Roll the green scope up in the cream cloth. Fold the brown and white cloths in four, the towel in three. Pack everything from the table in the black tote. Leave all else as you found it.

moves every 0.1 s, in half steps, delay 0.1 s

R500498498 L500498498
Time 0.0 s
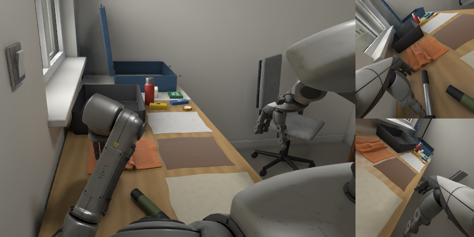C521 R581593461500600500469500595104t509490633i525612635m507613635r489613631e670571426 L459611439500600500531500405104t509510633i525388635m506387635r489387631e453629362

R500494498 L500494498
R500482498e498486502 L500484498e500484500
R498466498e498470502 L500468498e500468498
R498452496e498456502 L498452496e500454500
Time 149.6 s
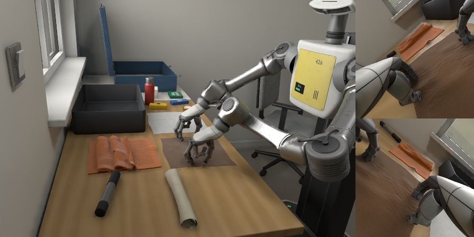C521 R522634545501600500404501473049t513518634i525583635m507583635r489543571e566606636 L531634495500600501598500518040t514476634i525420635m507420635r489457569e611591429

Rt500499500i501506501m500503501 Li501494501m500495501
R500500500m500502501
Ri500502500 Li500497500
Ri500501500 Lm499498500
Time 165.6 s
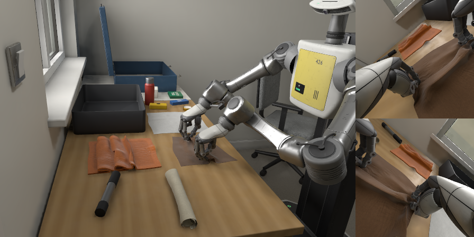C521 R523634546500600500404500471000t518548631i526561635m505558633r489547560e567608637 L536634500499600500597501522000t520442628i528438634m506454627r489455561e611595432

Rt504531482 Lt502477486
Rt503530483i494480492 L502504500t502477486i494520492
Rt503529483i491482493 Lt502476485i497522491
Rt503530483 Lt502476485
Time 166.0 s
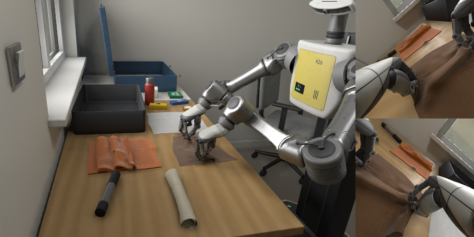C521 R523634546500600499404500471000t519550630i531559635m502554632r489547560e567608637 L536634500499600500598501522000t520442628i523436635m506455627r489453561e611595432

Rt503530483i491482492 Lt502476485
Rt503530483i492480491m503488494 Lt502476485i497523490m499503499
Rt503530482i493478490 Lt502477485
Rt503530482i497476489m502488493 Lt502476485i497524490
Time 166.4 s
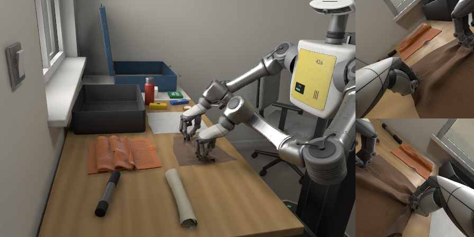C521 R523634546500600499404499471000t519551631i522564636m505554632r489547560e567608637 L536634500499600500597501522000t520442628i524436635m506454628r489453561e611595432

Rt503530482i497475489m500486492 Lt502476485
Rt503530482 Lt502476484
Rt503530482m501486492 Lt502475484
Rt503530482 Lt502475484
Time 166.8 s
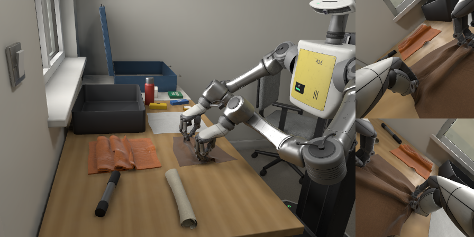C521 R523634546499600499404499471000t519552630i527563636m504554632r489547560e567608637 L536634500499600500598501522000t520442629i521435636m506455628r489453561e611595432

Rt503530482 Lt502475484
Rt503530482 Lt502475484
Rt503530482 L500506498t502478487i500524491
Rt503530482 L500504498t500491495i501518494m500497502r500502504
Rt503530482 L500500498498500500500t498509503i503509498m501488506r500501506
Rt503530482 L500496500t497516505i502504499m502485507r500503508
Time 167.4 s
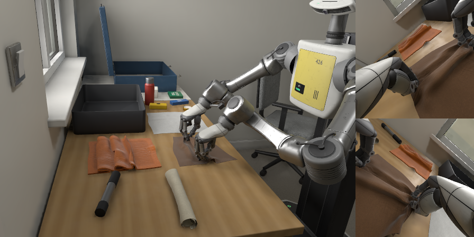C521 R523634546499600499404499472000t519552630i528563636m506555633r489547560e567608637 L535634500499600500597501522000t520443629i523436636m506455628r489454562e611595432

Rt503530482 L500490500t497518505i501503499m501486506r500502507
Rt503530482 L500486500500500502500t497513504
Rt503530482 L500486500t498508502i500498500m500494502
Rt503530482 L502486500t499504500i500496500m500496500
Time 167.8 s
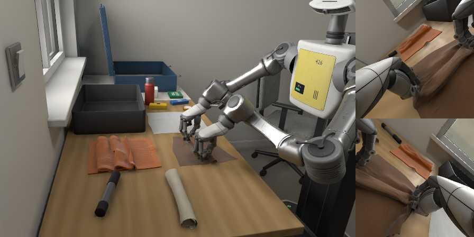C521 R523634546499600499404499471000t519552630i528563636m506555633r489547560e567608637 L535632499498600499597502522004t517459634i526439635m507440635r489457571e611594432

Rt503530482 L504486500m500497500
Rt503530482 L506488503t499505500i500495500m500495500
Rt503530482 L510490503t500502500i500498500m500498500
Rt503530482 L512492503t499504500i500496500m500495500
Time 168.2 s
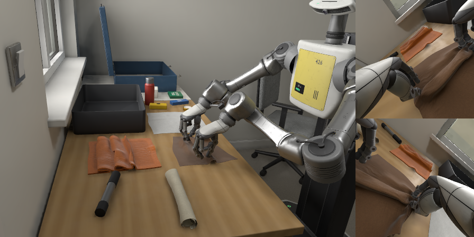C521 R523634546499600499404499471000t519552630i528563636m506555633r489547560e567608637 L536630500498600499597502522013t516464634i525435635m507435635r489457571e610594432

Rt503530482 L512494503t500502500m500498500
Rt503530482 L512498503t499505500i500495500m500495500
Rt503530482 L512502503t500502500i500498500m500498500
Rt503530482 L510506503t499505500i500496500m500495500
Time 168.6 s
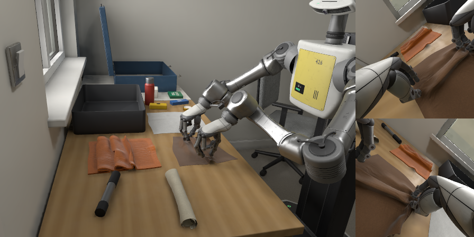C521 R523634546499600499404499472000t519552630i528563636m506555633r489547560e567608637 L538629500498600499597503522021t515468634i525430635m507431635r489457571e611594431

Rt503530482 L506506501t500502500i500498500m500498500
Rt503530482 L504504500t499505500i500495500m500495500
Rt503530482 L504502500t499507500i500493500m500493500
Rt503530482 Lt498510499i500490500m500491500
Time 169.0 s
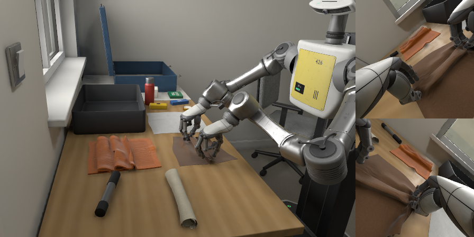C521 R523634546499600499404499472000t519552630i528563636m506555633r489547560e567608637 L539630501498600499597502522030t515472634i525426635m507426635r489457571e611595431

Rt503530482 Lt498509499i500491500m500491500
Rt503530482 Lt499506500
Rt503530482 L500500500
Rt503530482
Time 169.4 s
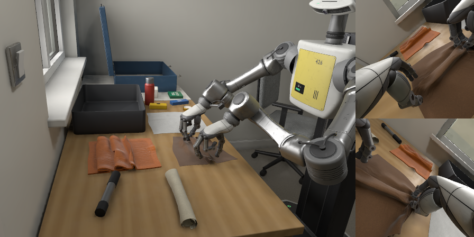C521 R523634546499600499404499472000t519552630i528563636m506555633r489547560e567608637 L540630501498600499597502522051t513483634i525415635m507415635r489457571e611595431

Rt503530482
Rt503530482 L500500502
Rt503530482
Rt503530482 L500500500
Rt503530482
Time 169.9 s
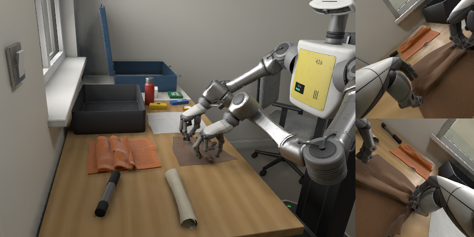C521 R523634546499600499404499472000t519552630i528563636m506555633r489547560e567608637 L539631501498600499597502522053t513484634i525415635m507414635r489457571e611595432

Rt503530482
Rt503530482
Rt503530482 L500502500
Rt503530482 L500506500
Rt503530482 L502508500
Rt503530482 L502508500
Rt503530482 L500510500500502502500
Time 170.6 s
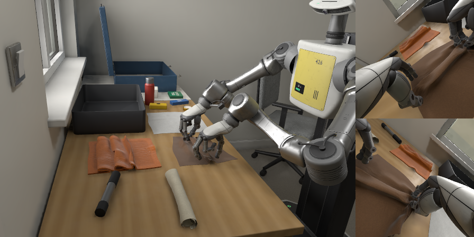C521 R523634546499600499404499472000t519552630i528563636m506555633r489547560e567608637 L539632501498600499597502522053t513484634i525415635m507414635r489457571e612595432

Rt503530482 L500508500
Rt503530482 L500506498
Rt503530482
Rt503530482 L502500500
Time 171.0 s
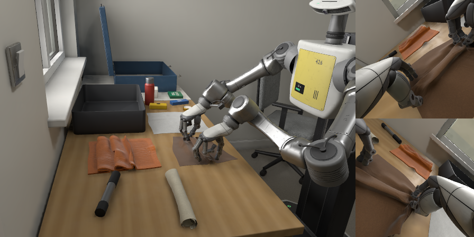C521 R523634546499600499404499472000t519552630i528563636m506555633r489547560e567608637 L539633501497600499598503521053t513484634i525415635m507414635r489457571e613596431

Rt503530482
Rt503530482
Rt503530482
Rt503530482 L500500500
Rt503530482 L500502500
Rt503530482 L500504500
Rt503530482 L502504500
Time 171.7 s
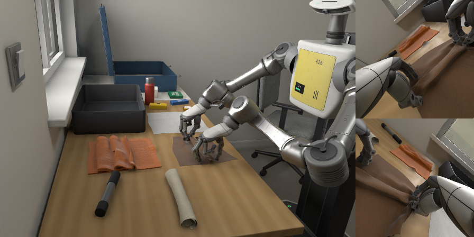C521 R523634546499600499404499472000t519552630i528563636m506555633r489547560e567608637 L539634501497600499598503521053t513484634i525415635m507414635r489457571e613596431

Rt503530482
Rt503530482 L502504500
Rt503530482
Rt503530482
Rt503530482 L500506500
Rt503530482 Lt500501500
Rt503530482
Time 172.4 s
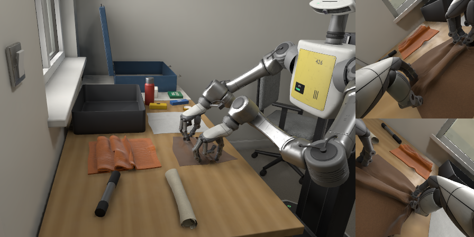C521 R523634546499600499404499472000t519552631i528563636m506555633r489547560e567608637 L539634501497600499598503521053t513484634i525415635m507414635r489457571e613597432

Rt503530482 L502504500
Rt503530482 Lt500498500
Rt503530482 L500504500t500493499i500503500m500503499r500500499
Rt503530482 Lt501484498i500507500m499507499r500500497
Rt503530482 L498504500t502473495i499512499m499512498r500500497
Rt503530482 L498504500t502474494i499513498m499513497r500500497
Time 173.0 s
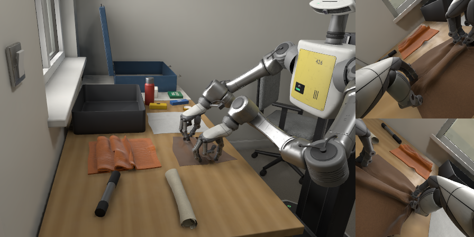C521 R523634546499600499404499472000t519552631i528563636m506555633r489547560e567608637 L539634501497600499598503521044t514479633i525418635m507418634r489457570e613597432

Rt503530482 L498502500t498510502i500498500m500498501r500500503
Rt503530482 L498502500t497517504i501495501m501495502
Rt503530482 L498502500i501493502
Rt503530482 Lt499507502
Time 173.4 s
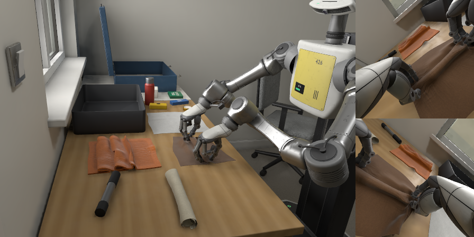C521 R523634546499600499404499472000t519552631i528563636m506555633r489547560e567608637 L538634500497600499598503521030t516469632i525423635m506422634r489457571e613597432

Rt503530482 L500506498t499499501i500502500m500502500r500500499
Rt503530482 Lt500491499i499507499m500506499r500500497
Rt503530482 L498506498t501481495i499512497m499510497r500500497
Rt503530482 Lt503472490i499515496m499514495r500500497
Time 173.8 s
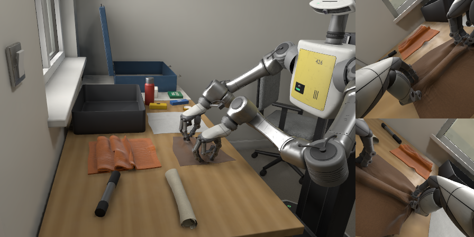C521 R523634546499600499404499472000t519552631i528563636m506555633r489547560e567608637 L538634500497600499598503521029t515470633i525424635m507424635r489457570e612597432

Rt503530482 Lt501481493m499510497r500500497
Rt503530482 L498502500t499492497i499506499r500500497
Rt503530482 Lt498500501i500503500m500501501r500499497
Rt503530482 L498502500t498500501r500499497
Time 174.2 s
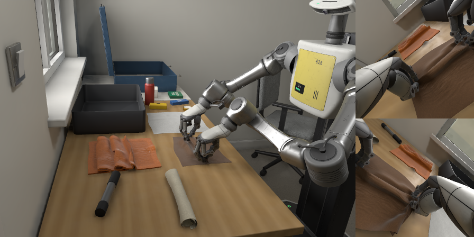C521 R523634546499600499404499472000t519552631i528563636m506555633r489547560e567608637 L537635500497600499598503521000t519449628i525435633m506436631r489457566e612597432

Rt503530482 L498504500t498503502i500501500m501500501r500499497
Rt503530482 L498504500t498502502i500501501m500501501r500499497
Rt503530482 L498504500t498502502m500500501
Rt503530482 L498504500t499495499i500503501m500503500r500499499
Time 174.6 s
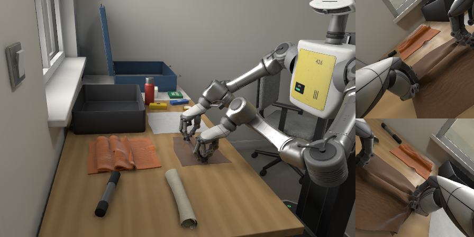C521 R523634546499600499404499472000t519552631i528563636m506555633r489547560e567608637 L537635500497600499598504521000t518452630i525437633m506437633r489455562e612597432

Rt503530482 Lt499494498m500504499r500498499
Rt503530482 L498504500t500490496i499505499m500506498
Rt503530482 Lt500490497
Rt503530482 L496504500t501483493i499508497m500507497
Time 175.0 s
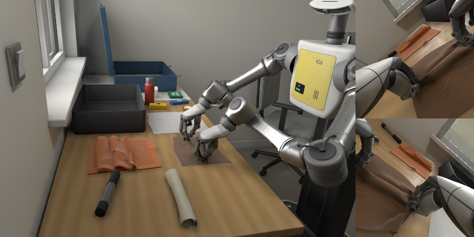C521 R523634546499600499404499472000t519552631i528563636m506555633r489547560e567608637 L536635500497600499598504521000t518453631i524439634m506440632r489453560e612597432

Rt503530482 Lt501482492m500507497
Rt503530482 L498504498t502475487i498513495m499511495
Rt504530482 L498504500t502475487
Rt503530482 L498504500t503471483i497516493m499513493
